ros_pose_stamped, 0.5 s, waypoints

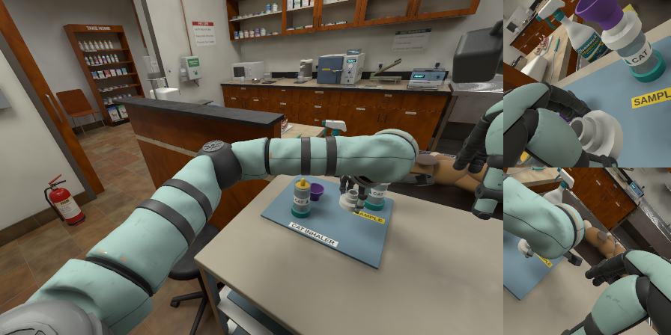R 413 -32 311, 0 5 -100, 100 1 0, 80, tips 12 -7 104, 18 85 105, 3 86 105. L 588 93 107, 0 0 -100, -84 -54 0, 48, tips 13 -10 105, 18 -71 105, 3 -70 106. Base. Camera 134 53 451, 69 52 -51, 57 -82 -7
right_pose: {position: {x: 0.4130, y: -0.0322, z: 0.3106}, orientation: {x: -0.703, y: -0.711, z: -0.017, w: 0.018}}
right_gripper: {position: 0.0798}
right_thumb: {thumb_x: 0.0125, thumb_y: -0.0067, thumb_z: 0.1044}
right_index: {index_x: 0.0178, index_y: 0.0853, index_z: 0.1055}
right_middle: {middle_x: 0.0034, middle_y: 0.0860, middle_z: 0.1054}
left_pose: {position: {x: 0.5878, y: 0.0929, z: 0.1068}, orientation: {x: -0.876, y: 0.482, z: 0.002, w: 0.001}}
left_gripper: {position: 0.0485}
left_thumb: {thumb_x: 0.0133, thumb_y: -0.0098, thumb_z: 0.1046}
left_index: {index_x: 0.0181, index_y: -0.0712, index_z: 0.1054}
left_middle: {middle_x: 0.0025, middle_y: -0.0704, middle_z: 0.1056}
base: {forward: 0.0000, left: 0.0000, turn_left: 0.000}

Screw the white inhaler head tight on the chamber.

right_pose: {position: {x: 0.4811, y: 0.0274, z: 0.2406}, orientation: {x: -0.662, y: -0.718, z: -0.142, w: 0.160}}
right_gripper: {position: 0.0806}
right_thumb: {thumb_x: 0.0126, thumb_y: -0.0078, thumb_z: 0.1043}
right_index: {index_x: 0.0178, index_y: 0.0857, index_z: 0.1057}
right_middle: {middle_x: 0.0034, middle_y: 0.0857, middle_z: 0.1054}
left_pose: {position: {x: 0.5901, y: 0.1858, z: 0.1618}, orientation: {x: -0.930, y: 0.368, z: 0.003, w: 0.000}}
left_gripper: {position: 0.0342}
left_thumb: {thumb_x: 0.0143, thumb_y: -0.0341, thumb_z: 0.1001}
left_index: {index_x: 0.0172, index_y: -0.0554, index_z: 0.1036}
left_middle: {middle_x: 0.0033, middle_y: -0.0592, middle_z: 0.1036}
base: {forward: -0.0001, left: -0.0001, turn_left: 0.000}
